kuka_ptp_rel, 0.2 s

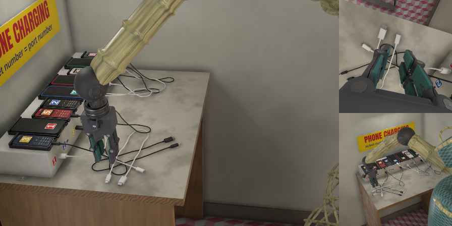R joints 123 -11 5 75 -4 -51 -55, 880 -72 79, -4 -10 -99, 94 -35 -1, 30. Torso joints 637. Base. Camera 825 929 802, -11 -85 -52, -99 15 -4

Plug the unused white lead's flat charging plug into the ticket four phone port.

PTP_REL {A1 -1.65, A2 -0.60, A3 -0.33, A4 -0.53, A5 -0.24, A6 1.19, A7 0.61}
